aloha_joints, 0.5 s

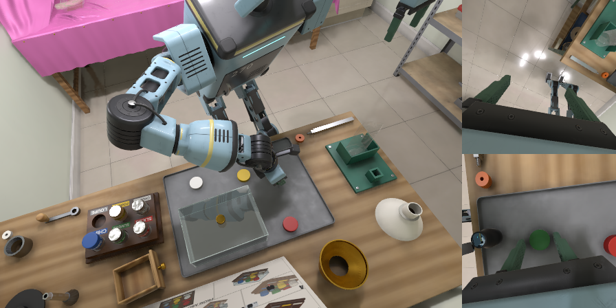R joints -36 134 52 114 109 -47 151, 478 -174 42, 4 35 -94, 99 -13 -1, 56. L joints 19 122 32 113 126 -93 36, 395 366 282, 0 0 -100, 0 -100 0, 110. Torso joints 366. Base. Camera 733 -456 769, -47 24 -85, 55 83 -8
[0.328, 2.125, 0.556, 1.972, 2.193, -1.622, 0.629, 1.00, -0.624, 2.333, 0.904, 1.986, 1.905, -0.817, 2.643, 0.51, 0.366, 0.000, 0.000, 0.000]

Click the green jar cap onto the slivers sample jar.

[0.327, 2.125, 0.557, 1.972, 2.194, -1.622, 0.629, 1.00, -0.657, 2.345, 0.881, 1.978, 1.873, -0.775, 2.647, 0.51, 0.365, 0.000, 0.000, 0.000]
